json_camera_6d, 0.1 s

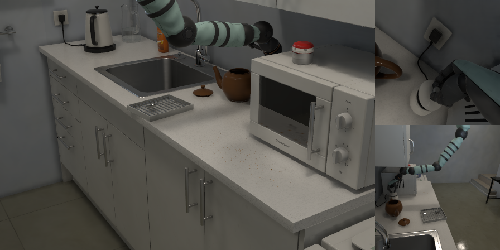R 345 -151 1856, 2 93 38, 86 -21 47, 12, tips 16 33 125, 22 60 126, 5 61 126, -12 43 56, -28 40 51. Base. Camera 686, -2 -92 -38
{"arm": {"position": [0.345, -0.151, 1.856], "rotation": [-0.516, -0.313, 0.798, 0.856, -0.210, 0.472], "gripper": 0.012, "thumb": [0.016, 0.033, 0.125], "index": [0.022, 0.060, 0.126], "middle": [0.005, 0.061, 0.126], "ring": [-0.012, 0.043, 0.056], "little": [-0.028, 0.040, 0.051]}, "base": [0.000, 0.000, 0.000]}

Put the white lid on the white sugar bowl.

{"arm": {"position": [0.345, -0.141, 1.860], "rotation": [-0.515, -0.313, 0.798, 0.857, -0.211, 0.471], "gripper": 0.000, "thumb": [0.017, 0.045, 0.122], "index": [0.022, 0.054, 0.124], "middle": [0.005, 0.054, 0.123], "ring": [-0.012, 0.042, 0.056], "little": [-0.028, 0.040, 0.051]}, "base": [0.000, 0.000, 0.000]}
